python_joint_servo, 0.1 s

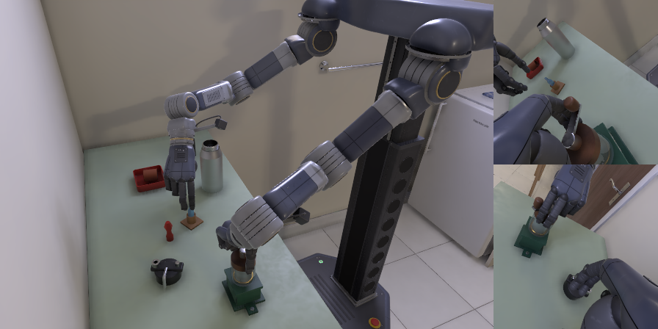R joints 15 60 -60 60 69 -66 -36, 596 -7 1004, 0 0 -100, 41 91 0, 54, tips 15 12 124, 24 81 125, 6 82 126, -10 40 66, -21 39 60. L joints -4 54 42 50 0 -115 -116, 547 213 970, 0 0 -100, 13 99 0, 52, tips 15 -12 124, 24 -79 125, 6 -80 125, -10 -43 56, -22 -41 51. Torso joints 701. Base. Camera 796 709 1575, -38 -75 -54, -89 45 1
right.servo_j([0.265, 1.044, -1.040, 1.047, 1.211, -1.153, -0.622])
right.gripper.move(0.054)
right.move_thumb(0.015, 0.012, 0.124)
right.move_index(0.024, 0.081, 0.125)
right.move_middle(0.006, 0.082, 0.126)
right.move_ring(-0.010, 0.040, 0.066)
right.move_little(-0.021, 0.039, 0.060)
left.servo_j([-0.072, 0.947, 0.725, 0.881, 0.005, -1.998, -2.016])
left.gripper.move(0.052)
left.move_thumb(0.015, -0.012, 0.124)
left.move_index(0.024, -0.079, 0.125)
left.move_middle(0.006, -0.080, 0.125)
left.move_ring(-0.010, -0.043, 0.056)
left.move_little(-0.022, -0.041, 0.051)
torso.move(0.701)
base.move(0.000, 0.000, 0.000)

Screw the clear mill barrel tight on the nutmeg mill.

right.servo_j([0.266, 1.042, -1.041, 1.046, 1.210, -1.151, -0.624])
right.move_thumb(0.015, 0.013, 0.124)
right.move_middle(0.006, 0.082, 0.125)
right.move_ring(-0.010, 0.040, 0.065)
left.servo_j([-0.137, 0.892, 0.814, 1.025, 0.014, -1.941, -1.855])
left.gripper.move(0.060)
left.move_thumb(0.015, -0.007, 0.124)
left.move_index(0.024, -0.084, 0.125)
left.move_middle(0.006, -0.085, 0.125)
left.move_ring(-0.010, -0.042, 0.056)
left.move_little(-0.021, -0.041, 0.052)
torso.move(0.702)
